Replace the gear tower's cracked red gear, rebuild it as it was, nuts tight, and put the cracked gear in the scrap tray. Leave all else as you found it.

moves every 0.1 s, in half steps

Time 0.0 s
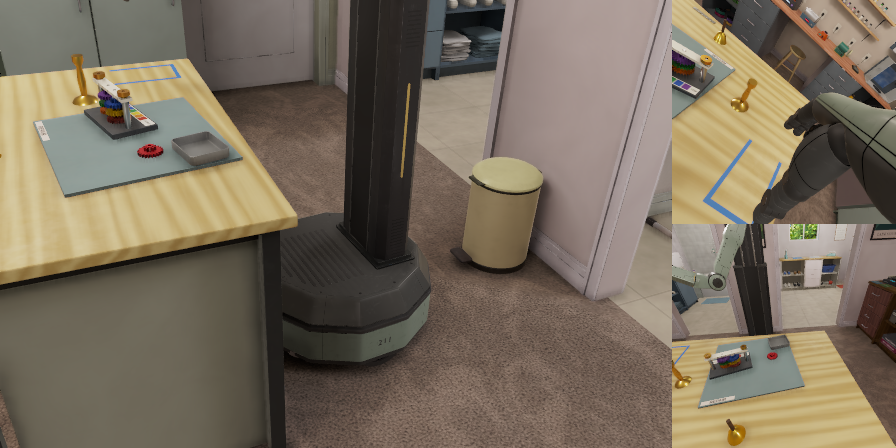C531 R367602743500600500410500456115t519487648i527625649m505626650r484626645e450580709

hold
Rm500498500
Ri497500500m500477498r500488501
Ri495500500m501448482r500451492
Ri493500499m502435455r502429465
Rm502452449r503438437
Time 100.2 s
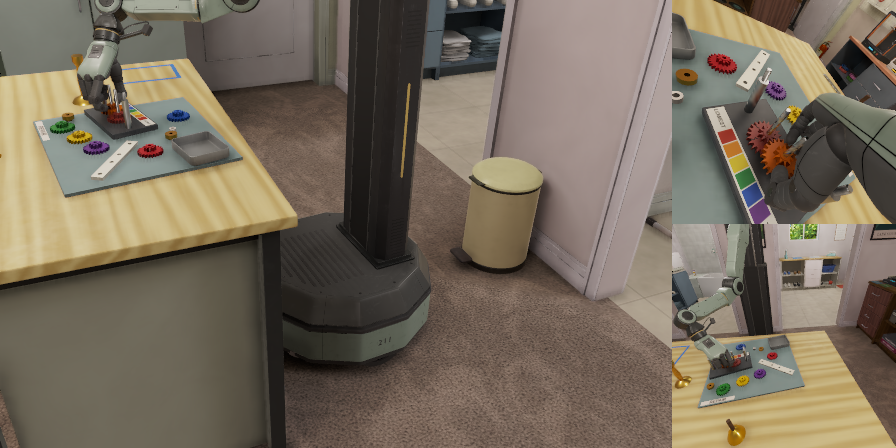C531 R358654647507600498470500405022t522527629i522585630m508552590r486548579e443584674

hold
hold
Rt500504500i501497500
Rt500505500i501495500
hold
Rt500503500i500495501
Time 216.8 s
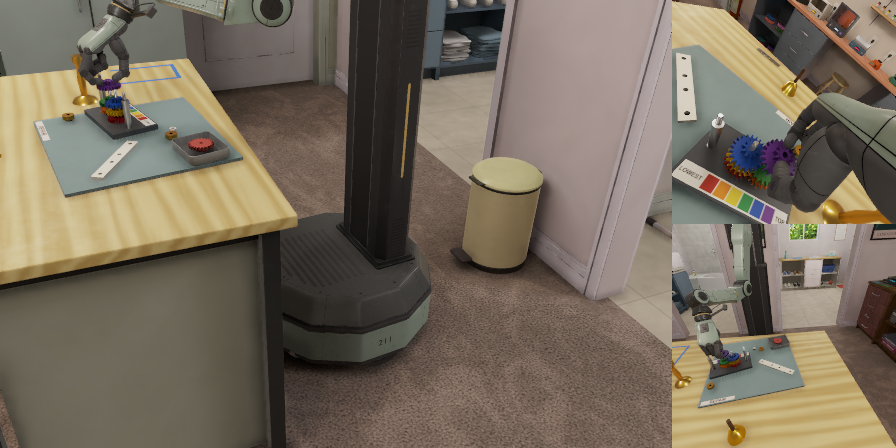C531 R358638647504600495420500440012t522534629i523576631m508554577r487551568e462592672

R502524500
R502526500
R502522500t500505498i501493497
R502512500i501492497m500500499r500500499
R502504500t500507497
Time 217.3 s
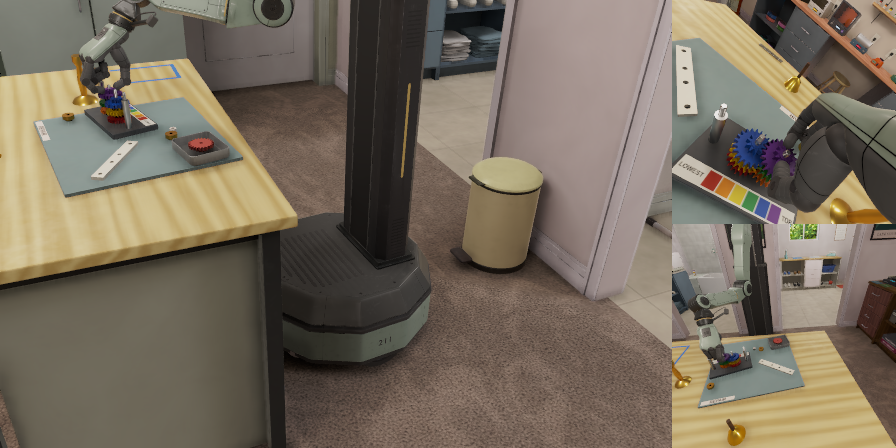C531 R358643647504600495420500440011t522534629i523576631m508554577r487551568e463592672

Rt500506497
Rt500504498i501494497
Rt500503499i501495498
Rt500501499i500498499
R500500500500498500500t500499500i500501500
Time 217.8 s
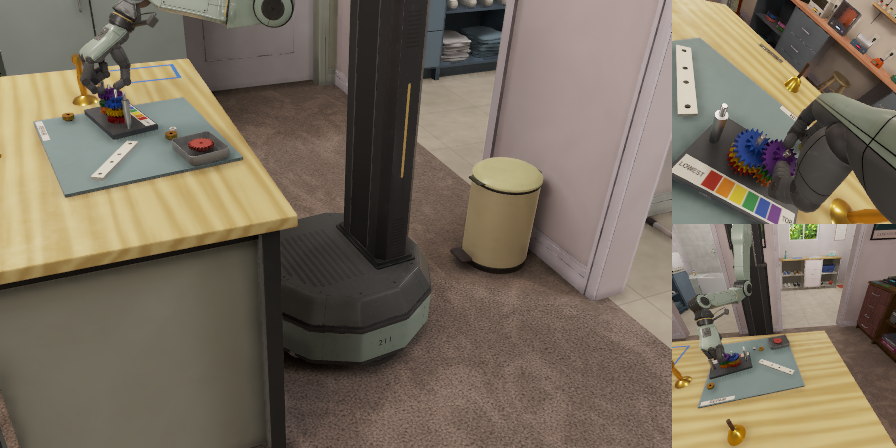C531 R358643647504600495420500440011t522534629i523576631m508554576r487551567e463592672

hold
R500494500t500498500i500501500
R500474500500502500500t500498500i500502500
R504458499t500497500i499505500m500499504r500499504
R524452490t500494500i499507499m500500507r500497507
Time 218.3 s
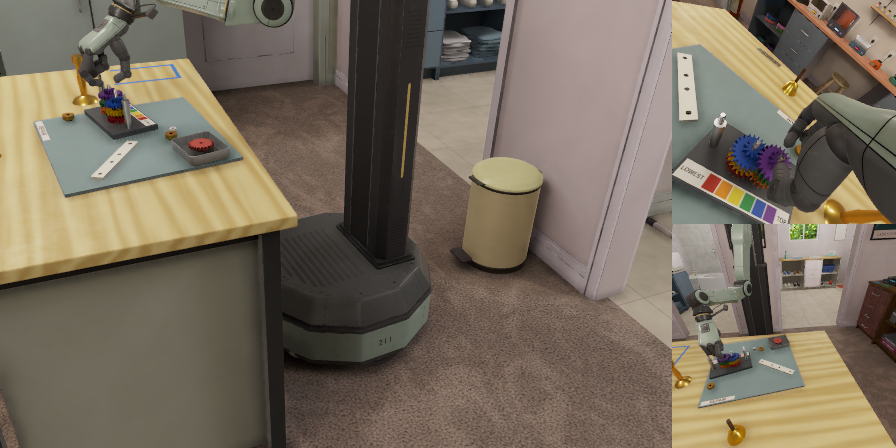C531 R359637647504600495420500440016t522531629i523580631m508553578r487551569e463592672

R550458479i499507499m500500507r500497508
R577474468m500500507r500499507
R593490460t501500500m500499506r500500505
R601508458m499499505
R597524459m499500503r500500502
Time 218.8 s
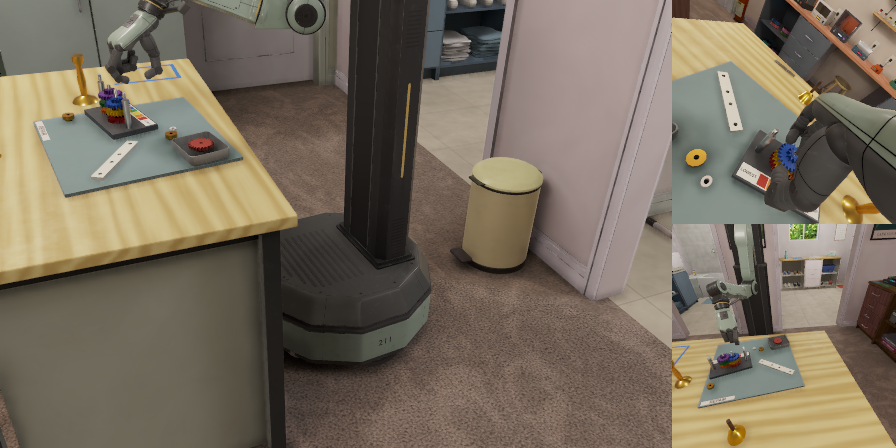C531 R380633638504600495420500440023t522527629i522586630m508552588r487549578e482596671

R588544463m500500502
R578562468
R560578475
R539584484
R519568493
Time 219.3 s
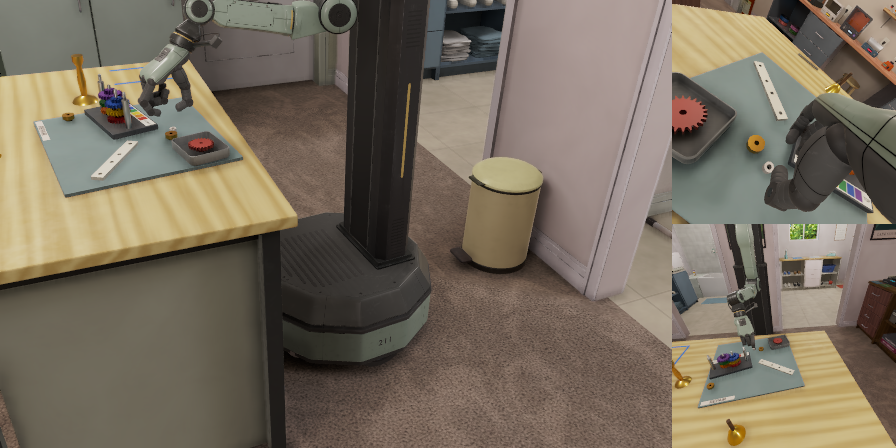C531 R399652630504600495420500440022t522528629i522586630m508552589r487549579e501596673

R506542499
R502520500
hold
hold
hold
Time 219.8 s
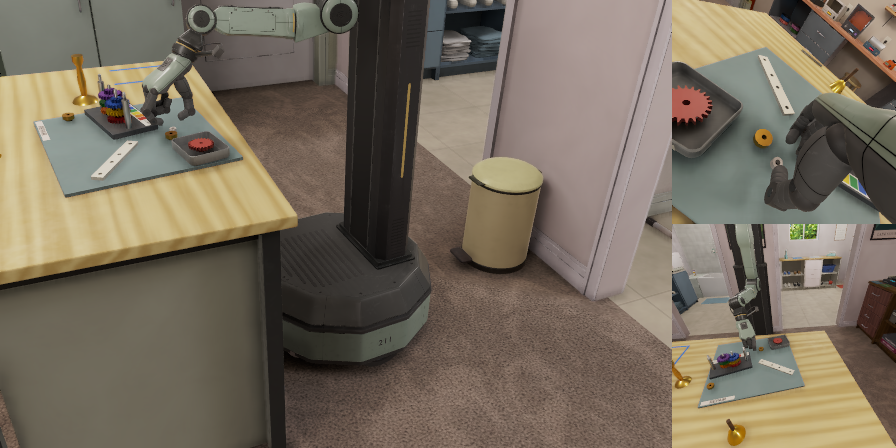C531 R399656630504600495420500440022t522528629i522586630m508552589r487549579e502596674

R500516502t500502500i500498500
R500530502t500505500i501495500
R500530502t500502499i500498499
R500524502t500500499i500499500
R500514500t500501500i500498500
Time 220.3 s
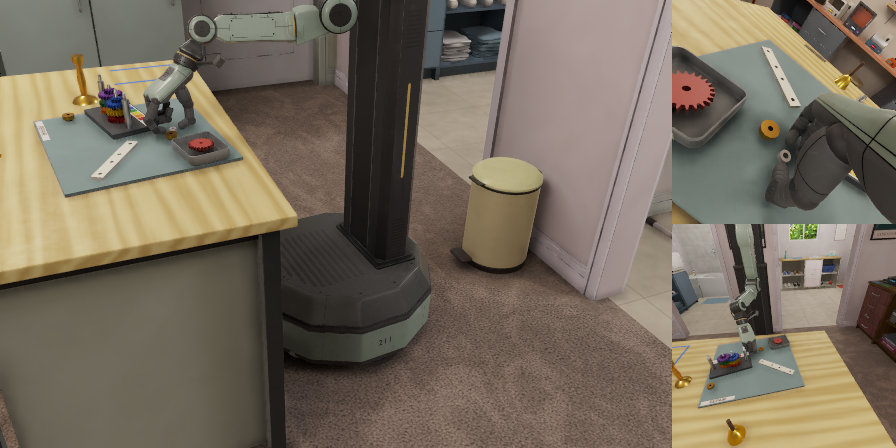C531 R399663630504600495420500440018t522530628i523583630m508552589r487549579e502596673

Rt500501500i501496500m500500499
R500500500t500505499i501493498m500500496r500500497
Rt500508497i501491497r500500496
Rt500500501i500500501m500500501r500500501
Rt500501501i500499502
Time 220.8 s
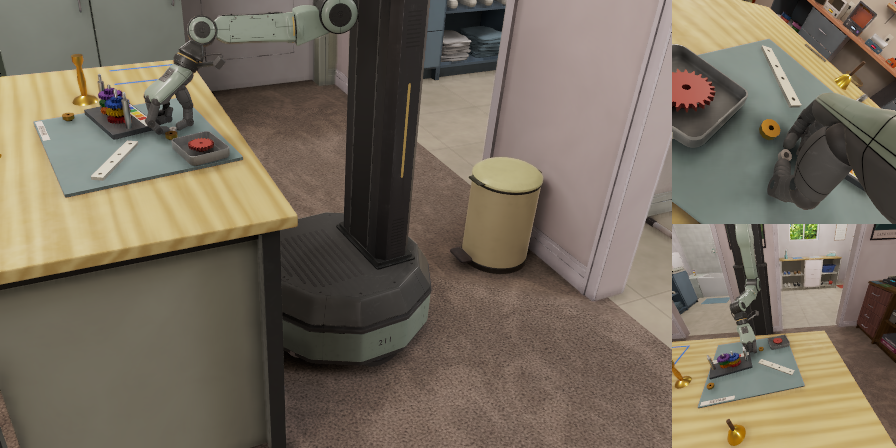C531 R399663630504600495420500440010t523535628i524576629m508552587r487549578e502596673

Rt500500502i500498502
Rt499503500r500500501
Rt500504500i501495500
Rt500505500i501495500
Rt500503500i500495500
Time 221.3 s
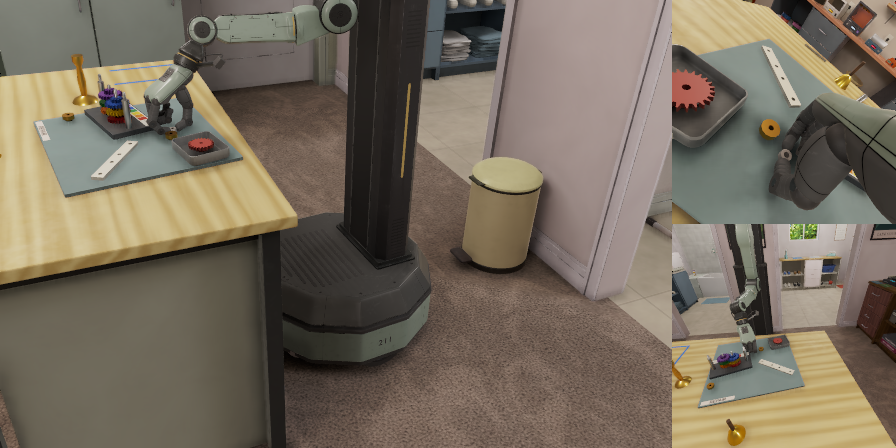C531 R399663630504600495420500440004t522538629i525571631m508552589r487549580e502596673

Rt500499499i500499499
Rt500501498i500498498m500500498r500500498
Rt501504497i501496497m500500496r500500496
Ri501497498
Rt501505499i501495499m500500496r500500496
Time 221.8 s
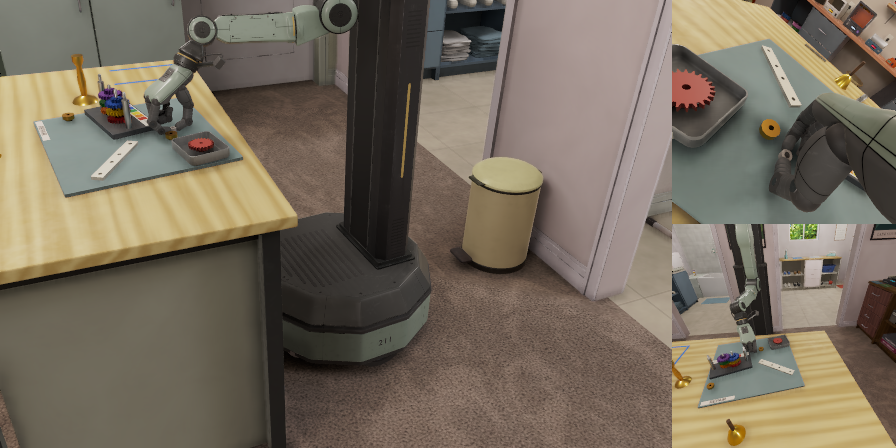C531 R399663630504600495420500440004t522539628i525570630m508552585r487549576e502596673

Rm500500496r500500497
Rm500500496r500500497
Rm500500496r500501497
Rt500505498m500500496r500501497
R500492500
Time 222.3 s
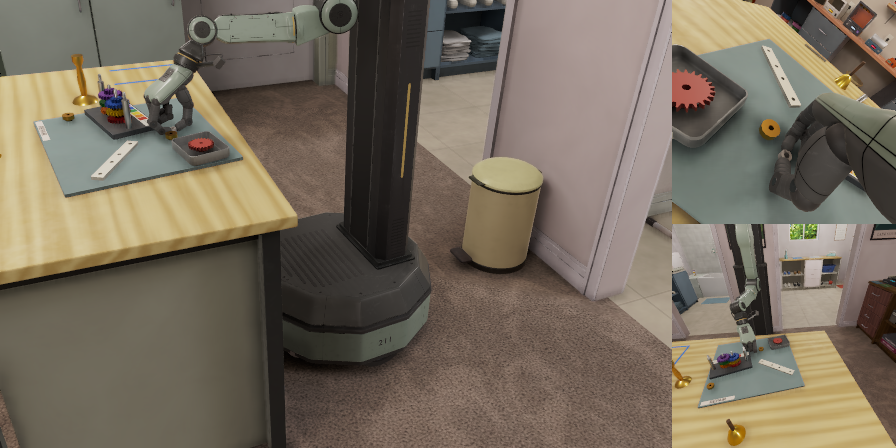C531 R399663630504600495420500440003t522539628i525570631m508553579r487550571e502596673

R498480500m500500497r500501497
R496456501
R492432502i501495497m500501498r500501497
R481414505
R467408506
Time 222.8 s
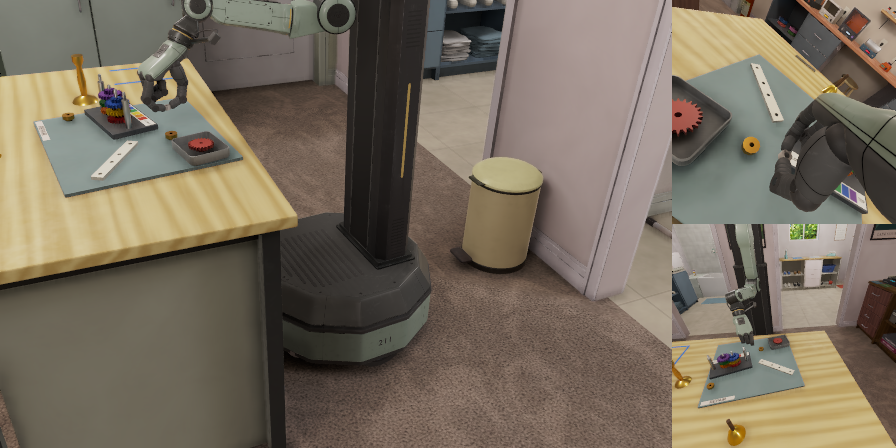C531 R396646631504600495420500440004t522539628i525570630m508554576r487551568e500596673

R447416511
R428430516
R414452520
R406474522
R407498524
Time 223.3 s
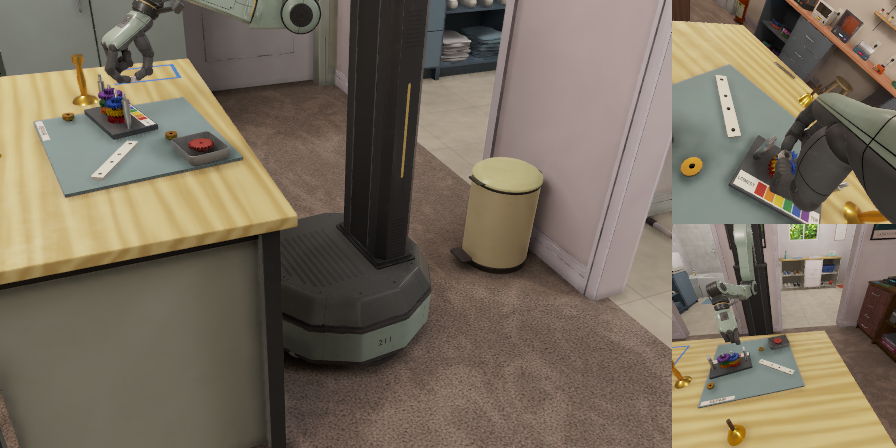C531 R374632636504600495420500440004t522539628i525570630m508554576r487551567e479596670

R419516521
R445524512
R472524505
R492514502
hold
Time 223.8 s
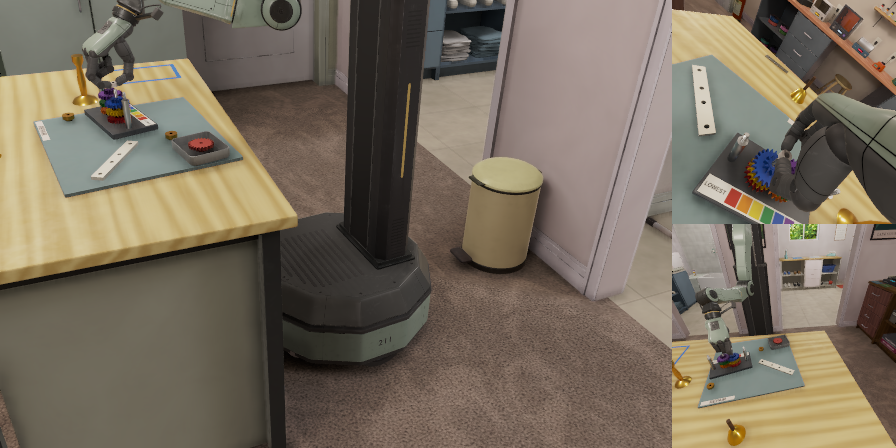C531 R364637639505600495420500440004t522539628i525570630m508554576r487551567e467593670

hold
R500502500
hold
R500506500
R502512500
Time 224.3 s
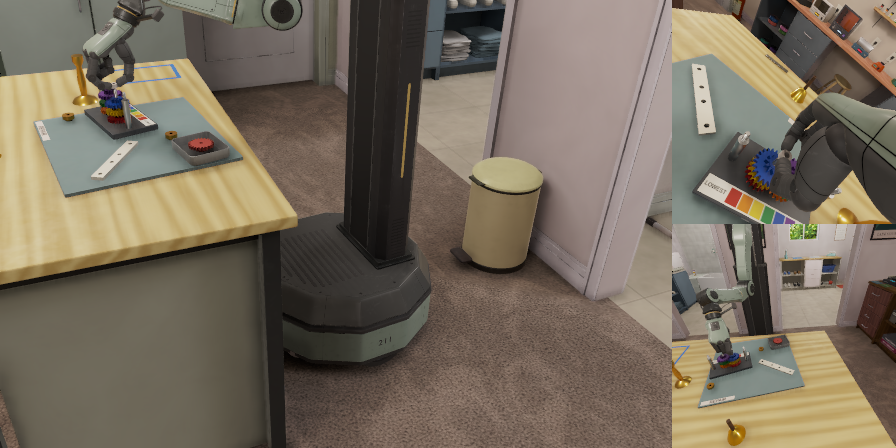C531 R364638639504600495420500440004t522539628i525570630m508554576r487551567e468593670

R502516500
R500516500
R500510500
R500502500498500500500
hold
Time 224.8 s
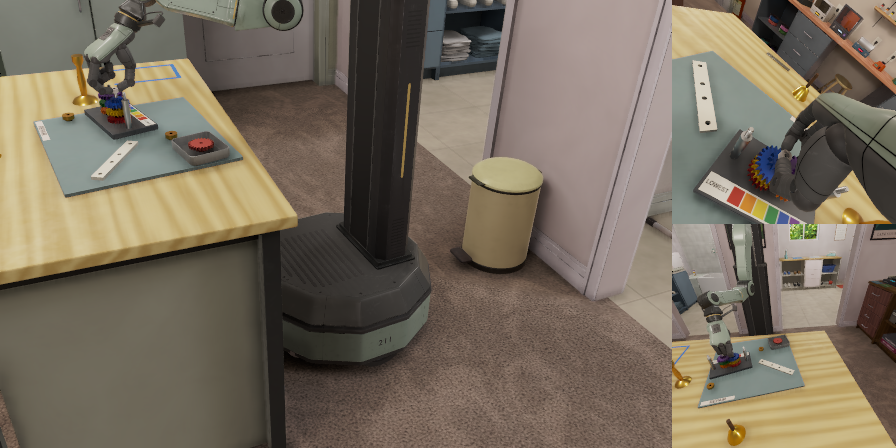C531 R364641639504600494420500440004t522539628i525570630m508554576r487551567e468594670

hold
R500508500
R500514500
R500516500
R500514500
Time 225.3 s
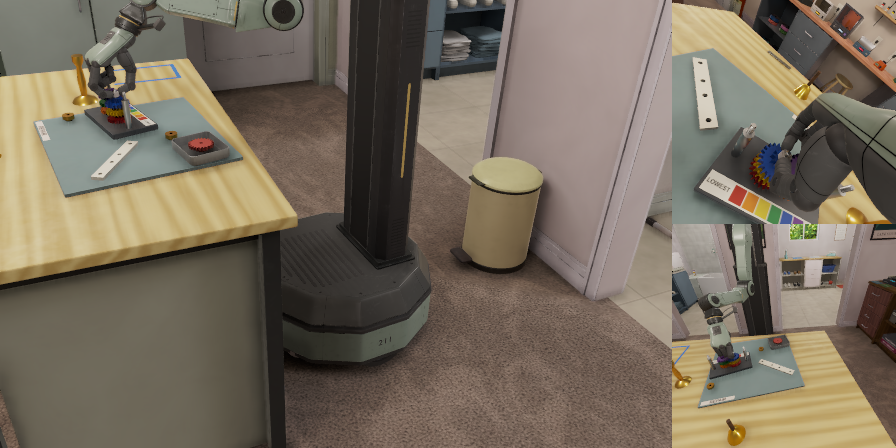C531 R364643639504600494420500440004t522539628i525570630m508554576r487551567e468594670

R500508500
Rt501504499r500501500
hold
hold
hold
hold
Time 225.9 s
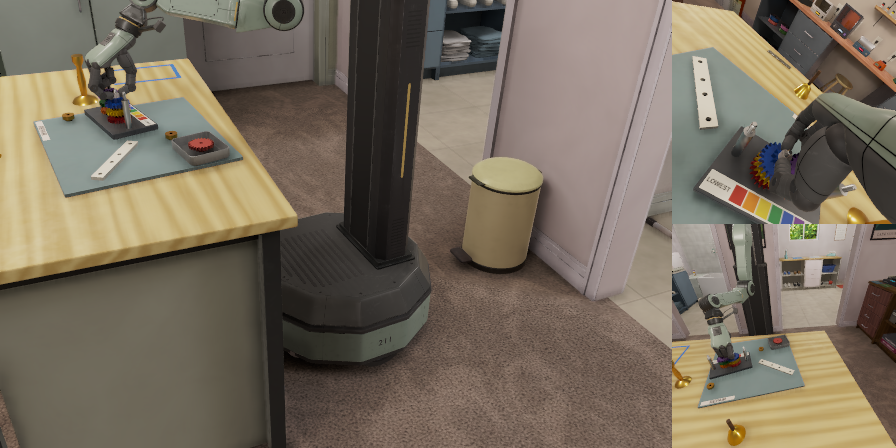C531 R364644639504600494420500440004t522539628i525570630m508554576r487552567e468594670

R500502500500498500500t500502499i500498499
Rt500499500i500501500
R500502500500502500500
R500500500t500499500i500501500
R500496500t500499500i500501500
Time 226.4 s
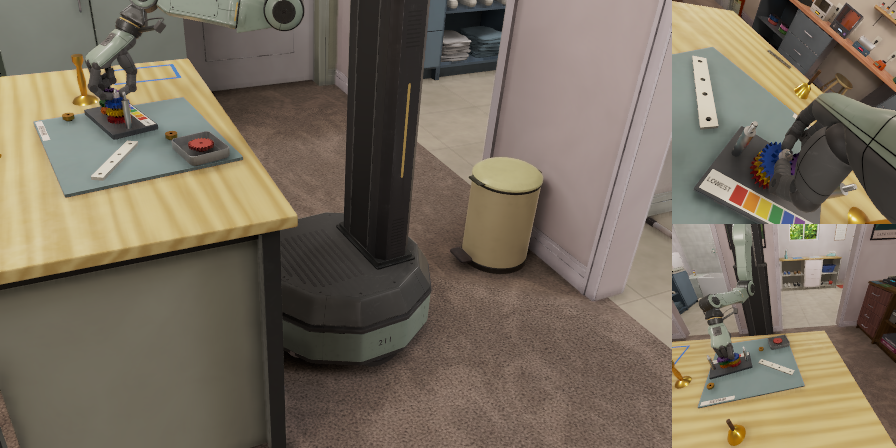C531 R364644639504600494420499440006t522537628i525571630m508554576r487552567e469594670

R500490500t500498500i500502500
R500484500t500494500i499507500m500500502r500499502
R500472500t500492501i498510500m500499507r500498506
R501462496t500491500i498512500m500500507r500497508
R504462476500510500500t500495500m500500507r500498508
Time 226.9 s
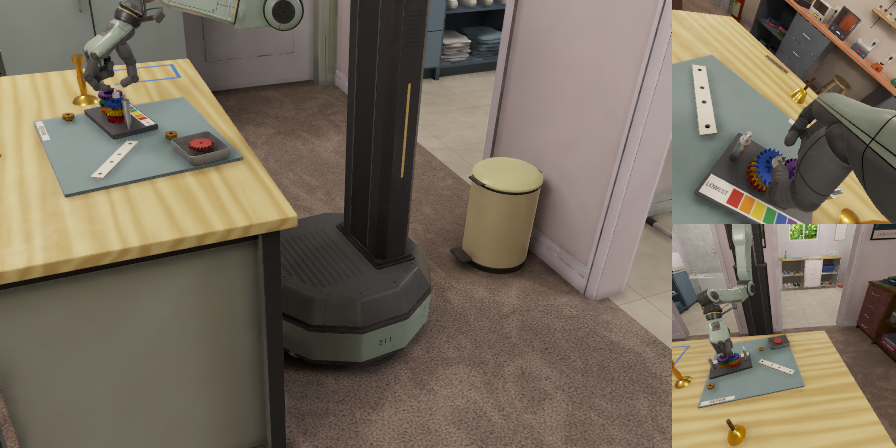C531 R364638638504600494420499440019t522529629i523581630m508553582r487549573e468594670

R509468452502520500500t500498500m500500507r500499506
R517480428502526500500r500500504
R521492410500532500500
R521502404498534500500m500500502
R521510404498534500500r500500501
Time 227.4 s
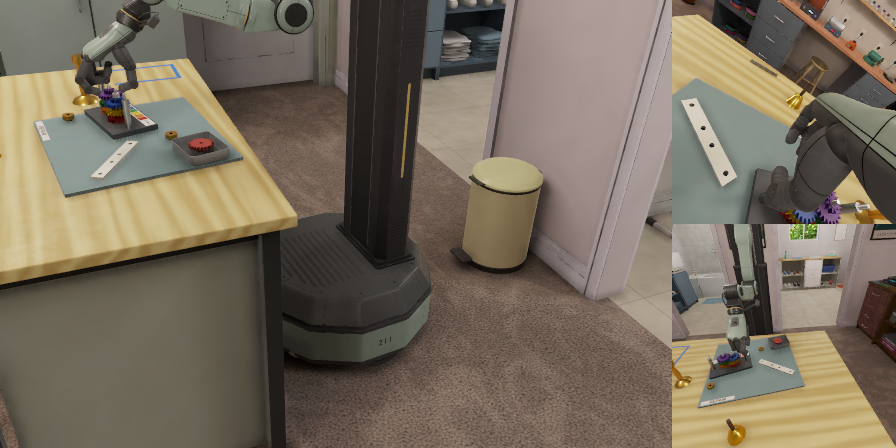C531 R368634618502600494407500463023t522527629i523585630m508553589r487549579e473594665

R522520406500534500500
R520528406500534500500
R519540411498536500500
R517554421498536500500
R513564439498532500500
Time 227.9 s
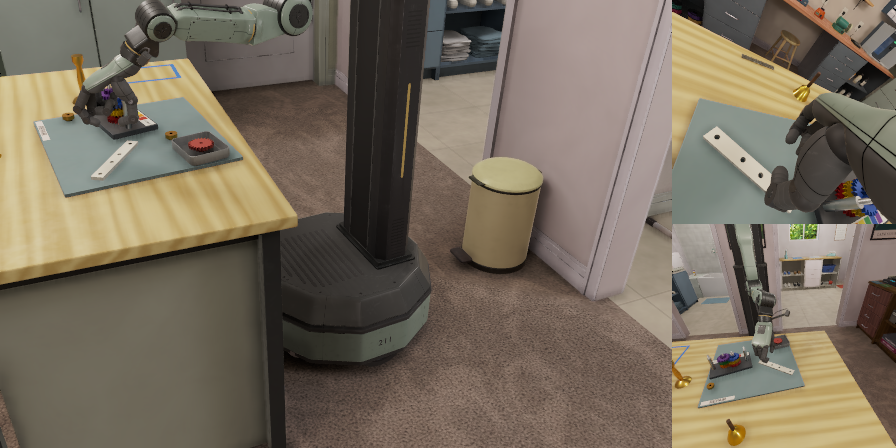C531 R374643593500600493400500496023t522527629i523585630m508553590r487549580e472593656

R510568458498528500500
R505556478500522500500
R502536491500514500500
R501516498498506500500
R500504502
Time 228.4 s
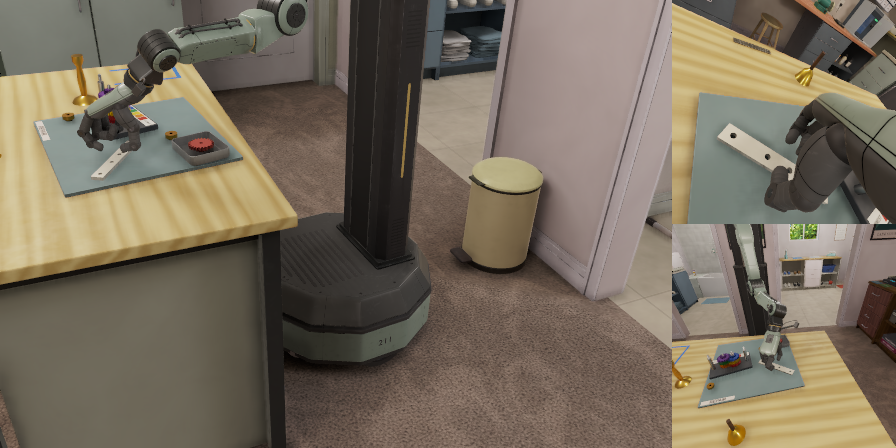C531 R375656587499600493401500514023t522527629i523585630m508553590r487549580e469591650

hold
hold
R500508502500502500500
R503516503
R503522503500502500500
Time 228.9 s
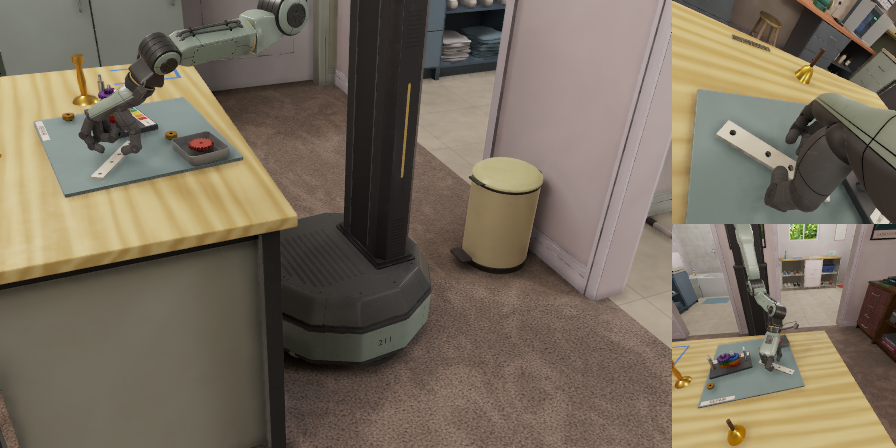C531 R375658588499600493401500515023t522527629i523585630m508553590r487549580e469592650

R500526502
R500522500
R500516500
hold
hold
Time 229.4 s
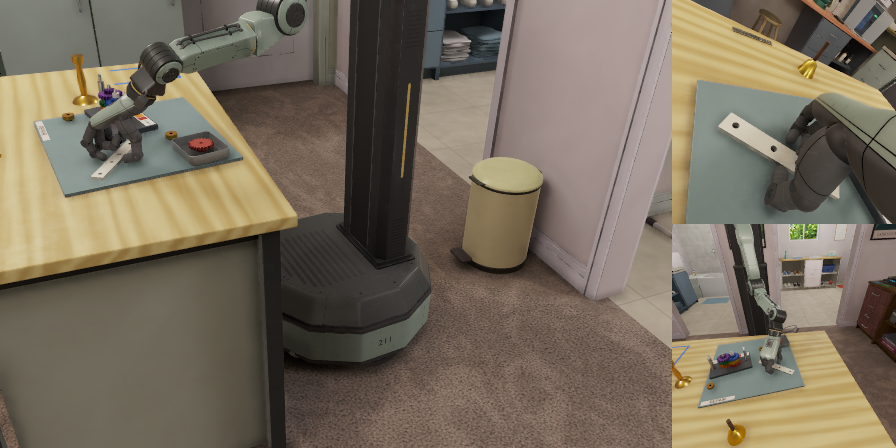C531 R375663588499600493401500515023t522527629i523585630m508553590r487549580e469591650

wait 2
Rt500504500i500497500
Rt500505500i500495500
hold
Rt500503500i501495500
Ri501495500
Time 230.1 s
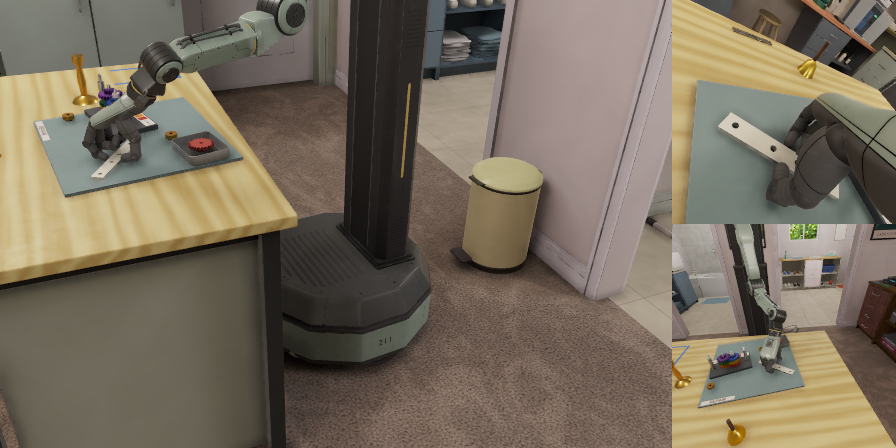C531 R375663588499600493401500515015t522532629i523579630m508553590r487549580e469591650

Ri501495500
Rt500502500i500495500
Rt500499500i500499500
Rt500502498i500497498m500500498r500500499
Rt501506497i501494497m500499496r500500496
Rt501509497i501493497
Rt501507498i501493497m500500496r500500496
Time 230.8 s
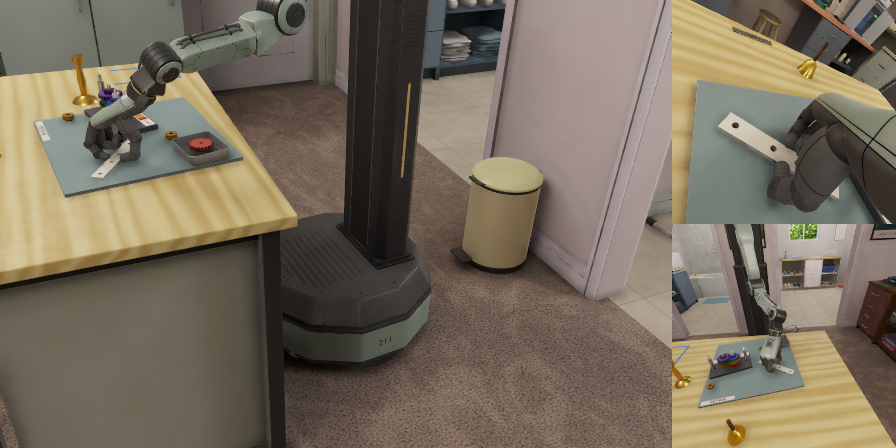C531 R375663588499600493401500515011t522534628i524576630m508552586r487549577e469591650

Rt501508497i502491496m500500496r500500497
Rm500500496r500500497
R500502500t500508497m500500496r500500497
Ri501490496m500500496r500501497
hold
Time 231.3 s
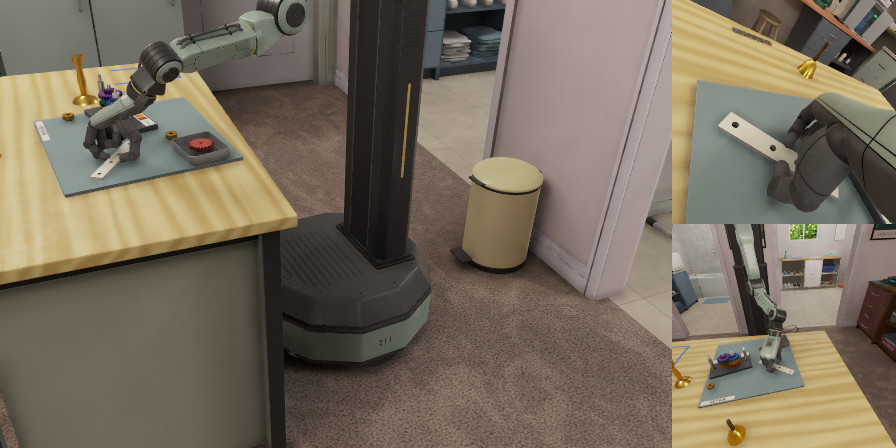C531 R375662588499600493401500515011t523534629i524576630m508552580r487549572e469591650

R500498500m500500496r500501497
R500490500
R499470502500494500500m500501498r500501497
R499444504500486500500
R497424513500478500500
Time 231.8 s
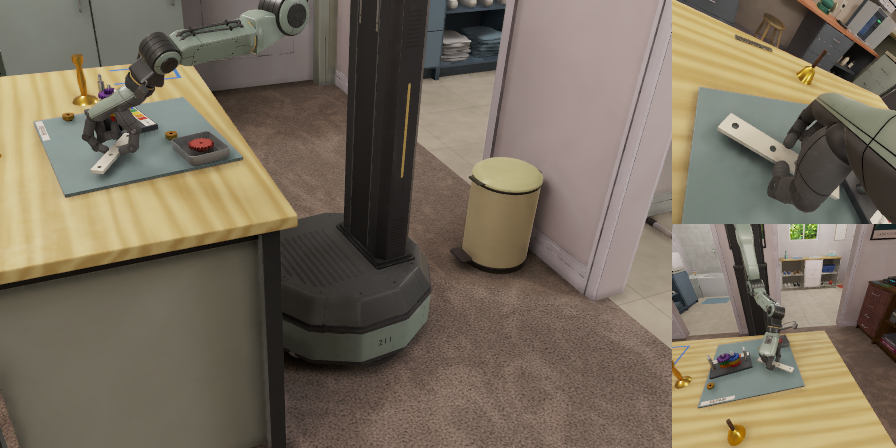C531 R375658588499600493401500512011t522534629i523576631m508553576r487550568e470592652

R492414527500472500500
R487416545500470498500
R482424560500470498500
R481438573500470500500
R479450582500470500500
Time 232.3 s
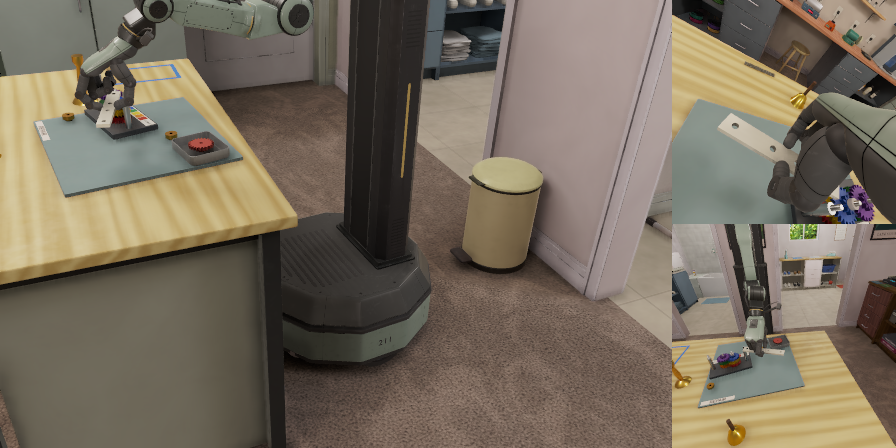C531 R372635602501600493402500482011t522534629i523576631m508553576r487551568e473594660

R477464588502472500500
R474476593502472500500
R475488595500470500500
R475496595500470500500
R476508593502472500500
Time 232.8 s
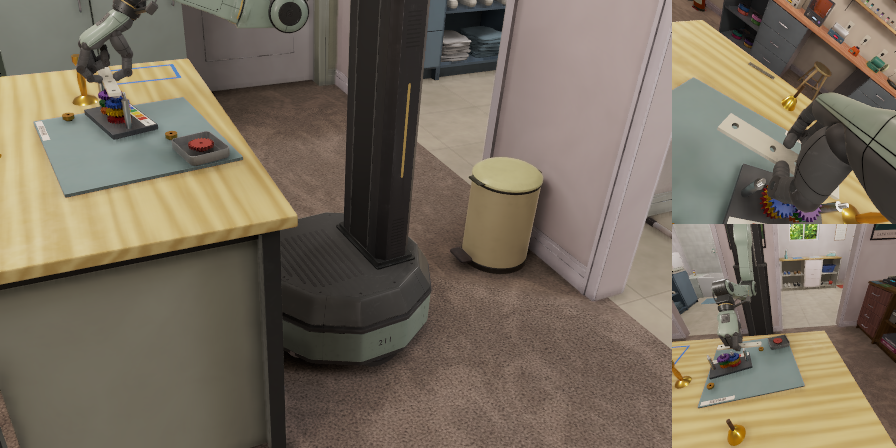C531 R365629628503600493411500455011t522534629i523576631m508553576r487551568e470594667

R478518586502472500500
R484522566502478500500
R489522538500486500500
R496518516500492500500
R499508504
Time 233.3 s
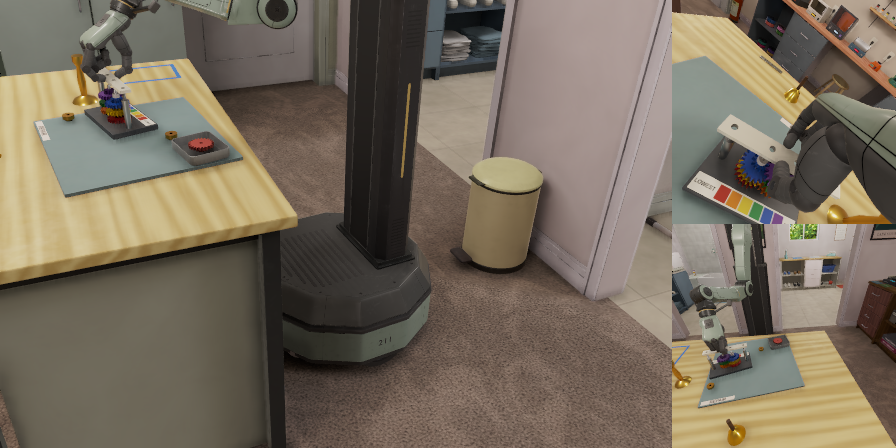C531 R361634643504600494420500440011t522534629i523576631m508553576r487551568e465593671

hold
hold
R500502500502502500500
R498506500
R500512500
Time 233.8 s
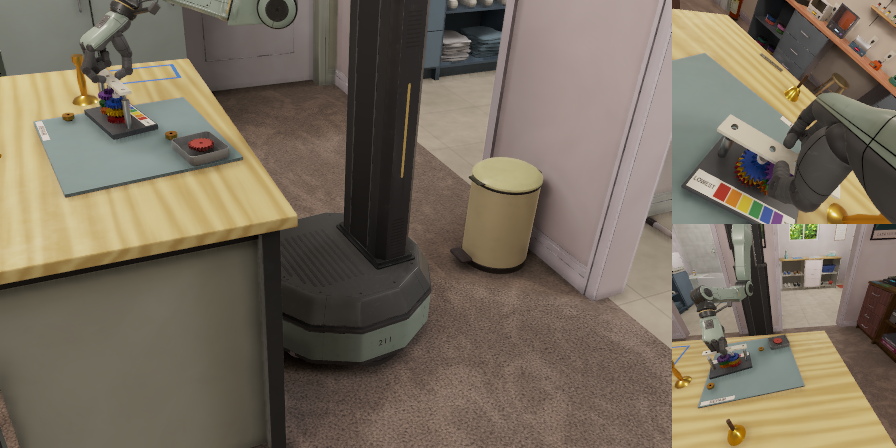C531 R361635643505600495420501440011t522534629i523576631m508553576r487551568e465593671

R500516500
hold
R500502500
hold
hold
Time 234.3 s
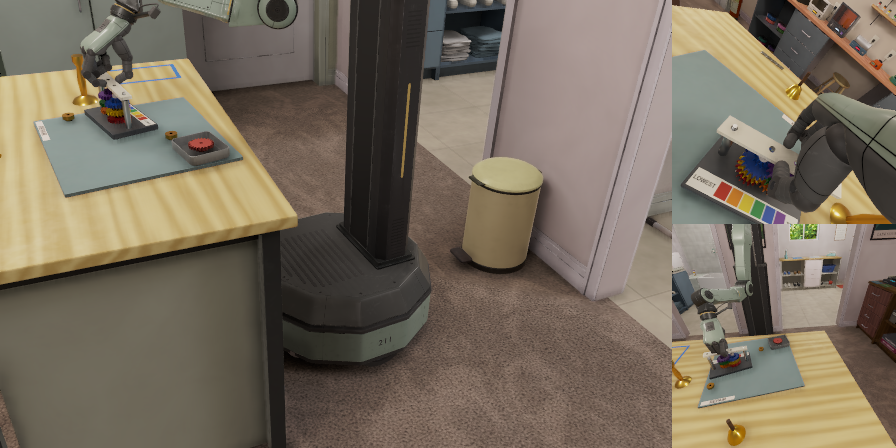C531 R361637643504600495420500440011t522534629i523576631m508553576r487551568e465593671

R500506500
R500512500
R500516500
R500514500
R500508500
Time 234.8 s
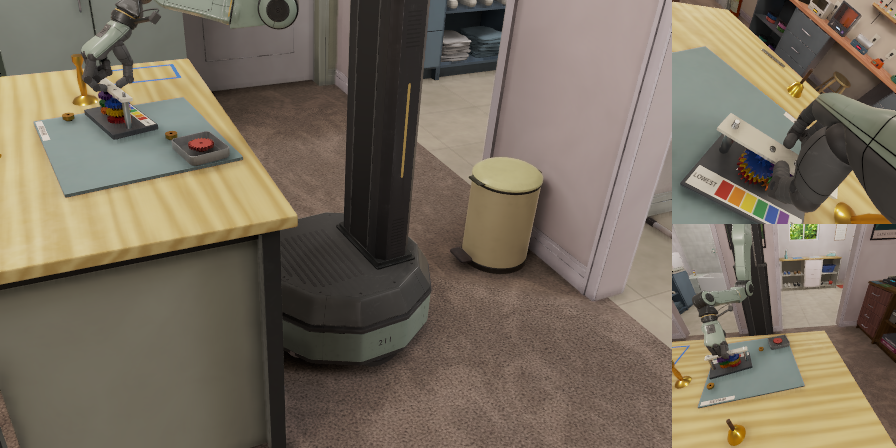C531 R361640643505600495420500440011t522534629i523576631m508553576r487551568e465593671

hold
hold
Rt500507498i501492499m500501499r500501500
Rt501499508i499503511m500500501
Rt498483518i496525520m500499506r500499503
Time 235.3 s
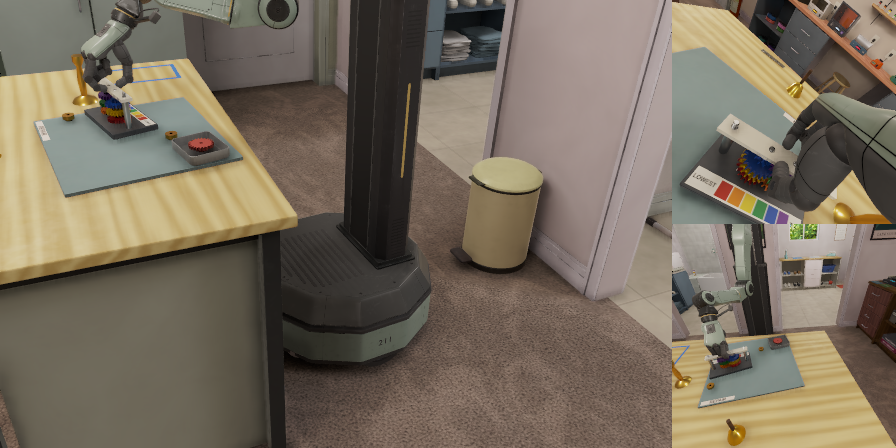C531 R361639643504600495420500440012t523534633i523577638m508553577r487551568e465593671

Rt498463519i495542516m500500507r500499506
Rt497458511i498539507m500500507r500500508
Rt500470502m500500508r500499507
Rt499485498i501508499r500499506
Ri500505499r500498504
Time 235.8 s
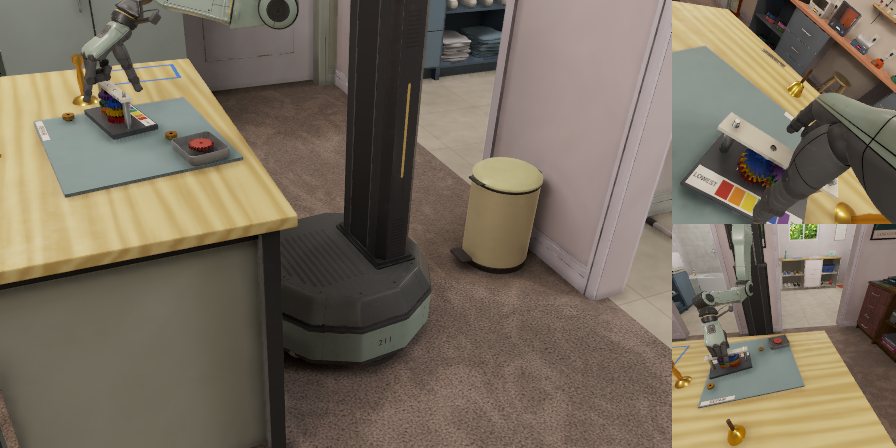C531 R361640643504600495420500440079t520488648i520622650m508552589r487549578e465593671

hold
hold
hold
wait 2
R500492500t500506501i500498500
R502482500t500509501i500495501
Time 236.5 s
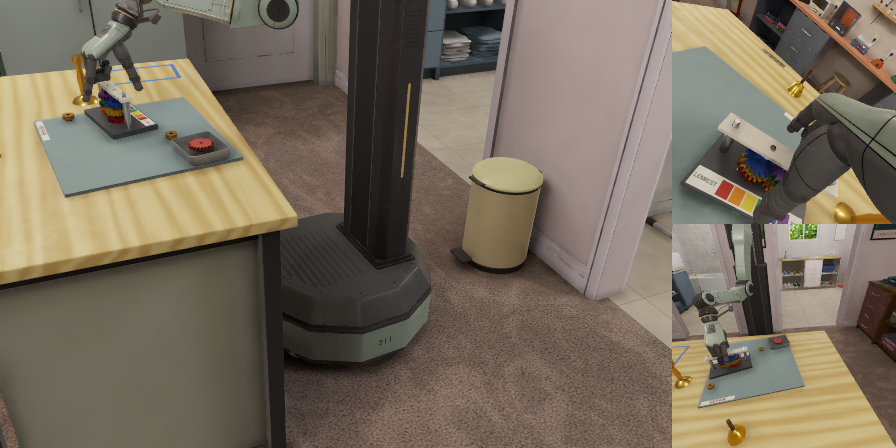C531 R361640643504600495420500440080t519488648i520622649m508553589r487548579e465593671

R511470493t500512501i500492501
R521464486t500511500i500493499
R531470482t500511500i500496498
R538480478t500511500
R541486475t500511500i500497499
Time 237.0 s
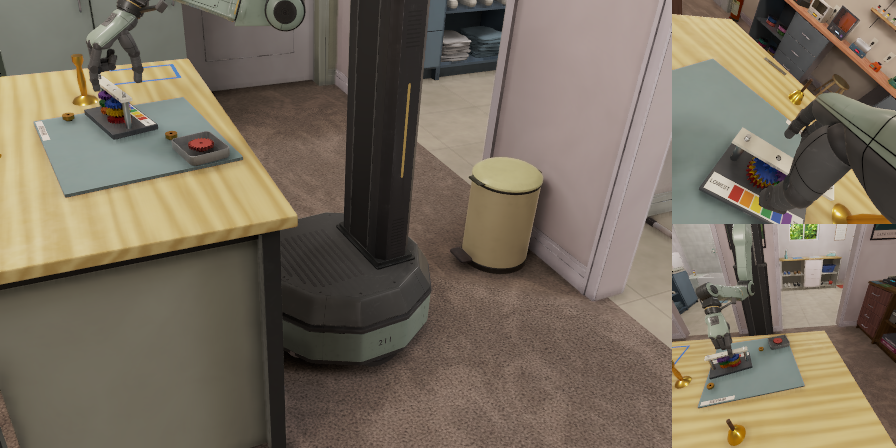C531 R368632639504600495420500441056t520506649i520609650m508553589r487548579e470594670

R543490475t500511500i500494500
R543494475t500511500i500491500
R543498475t500510500i500489500
R543502475t500509500i500489500
R541504475t500508500i500489500
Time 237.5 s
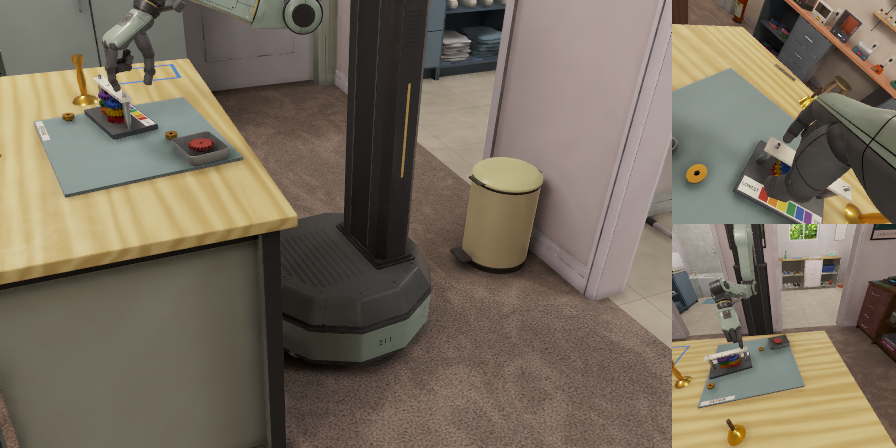C531 R380631632504600495420500441034t519522649i520596650m508553589r487548579e481596670

R541508475t500501500i500489500
R541510475t500502500i499500500
R541514475t500502500i500503500
R541518475i500496499
R538524478t500499500i500497500
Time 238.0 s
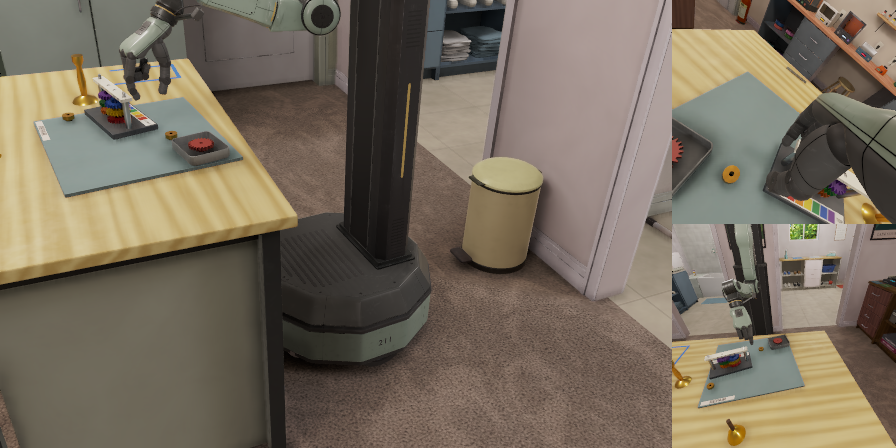C531 R391634625504600495420500441026t519526649i520591650m508553589r487548579e491596671

R536528479t500501500i500495500
R532534481500498500500t500503499i500499500
R527538485t501510499i501493499m500500498r500500498
R522542488t500501500i500498500m499500501r500500501
R514544490t500503500i500496500m499500500r500500499
